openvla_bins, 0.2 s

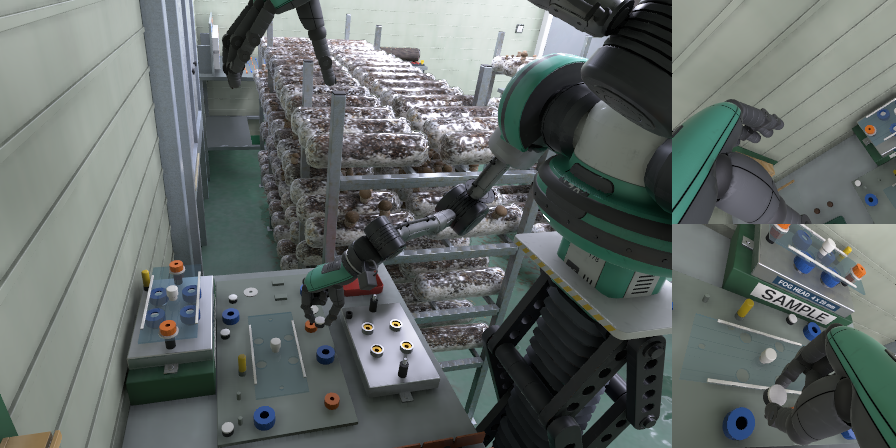R -32 188 896, -7 87 48, -98 -14 10, 7, tips 15 31 124, 15 61 125, 7 45 63, -11 42 56, -22 42 51. L -65 -184 557, -6 87 48, 97 -6 22, 96, tips 15 12 123, 21 -106 124, 4 -106 125, -13 -107 122, -28 -104 102. Base. Camera 720, 6 -87 -48

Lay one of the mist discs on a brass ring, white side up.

152 136 133 129 101 113 0 128 128 128 128 128 128 128 128 128 128 128 128 128 128 128 128 128 128 128 128 128 255 128 128 128 128 128 128 128 128 128 128 128 128 128 128 128 128 128 128
